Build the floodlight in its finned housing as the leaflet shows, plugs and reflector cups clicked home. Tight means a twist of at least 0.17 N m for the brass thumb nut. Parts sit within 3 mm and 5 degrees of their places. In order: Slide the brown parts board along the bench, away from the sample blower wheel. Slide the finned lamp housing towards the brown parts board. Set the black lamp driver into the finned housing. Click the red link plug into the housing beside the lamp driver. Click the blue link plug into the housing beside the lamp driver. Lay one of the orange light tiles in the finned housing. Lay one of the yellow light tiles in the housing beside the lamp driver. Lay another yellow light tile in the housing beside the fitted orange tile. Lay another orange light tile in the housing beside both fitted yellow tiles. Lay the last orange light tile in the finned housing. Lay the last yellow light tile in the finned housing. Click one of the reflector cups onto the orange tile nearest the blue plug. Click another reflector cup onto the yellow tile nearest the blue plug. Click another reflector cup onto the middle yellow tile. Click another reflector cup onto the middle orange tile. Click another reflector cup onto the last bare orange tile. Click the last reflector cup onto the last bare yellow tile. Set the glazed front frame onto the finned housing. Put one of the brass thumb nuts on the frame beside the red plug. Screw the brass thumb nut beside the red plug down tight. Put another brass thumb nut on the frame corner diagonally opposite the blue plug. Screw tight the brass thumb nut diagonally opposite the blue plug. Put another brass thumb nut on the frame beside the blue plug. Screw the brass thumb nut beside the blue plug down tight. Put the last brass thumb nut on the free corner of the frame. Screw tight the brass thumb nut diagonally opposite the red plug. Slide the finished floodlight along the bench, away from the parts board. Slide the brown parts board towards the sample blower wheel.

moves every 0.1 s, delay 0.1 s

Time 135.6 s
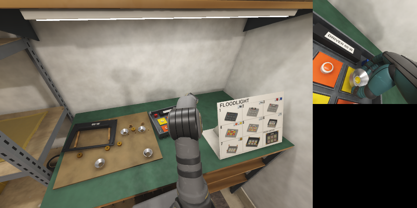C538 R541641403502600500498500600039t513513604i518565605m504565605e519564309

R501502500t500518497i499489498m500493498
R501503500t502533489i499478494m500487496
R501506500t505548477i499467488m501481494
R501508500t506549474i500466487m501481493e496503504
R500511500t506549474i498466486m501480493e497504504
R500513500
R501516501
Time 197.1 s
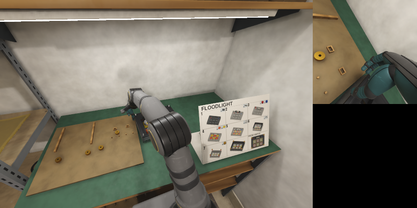C538 R458629381507599492442511581043t513512605i518566605m503569605e506560297

R427508451502483503500
R427508451502483503500m500501500
R427508451502483502500
R427507451502483502500
R427508451501483503500
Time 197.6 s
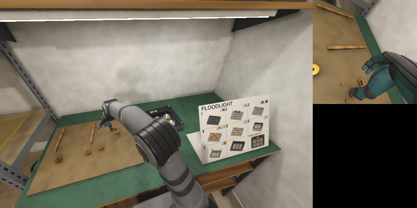C538 R429632362505600496425506566046t513510605i518569605m503569605e499562293

R427508451501483503500
R427508451501484503500
R428507451501485503500
R428508451501486503500
R431509453501487503500
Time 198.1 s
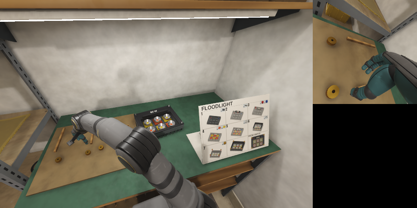C538 R400635343503600499412503547046t513510605i518569605m503569605e487569292

R436511456501489503500
R451515466501492502500
R467518478500494502500
R482515488
R492509495
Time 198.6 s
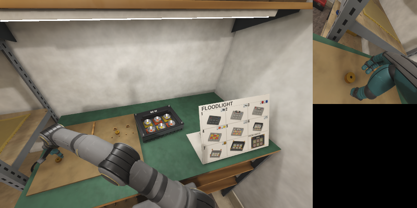C538 R377640327501600500406501535046t513510605i518569605m503569605e475584290

hold
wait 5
R501499501
hold
hold
R502507502t500505500i500495500m500495500
